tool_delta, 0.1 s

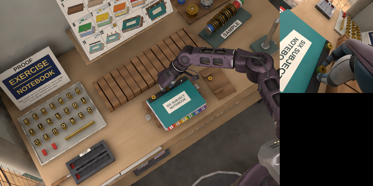R -4 1327 562, 0 100 0, -90 0 -45, 6, tips 13 25 104, 14 50 105, 6 38 53, -8 35 48, -18 35 43. Base. Camera 1413, -8 92 38, 100 9 0

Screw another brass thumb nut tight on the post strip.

R500500500500500500494t502507498i501493497m500500501r500500500l500500500 B500500500
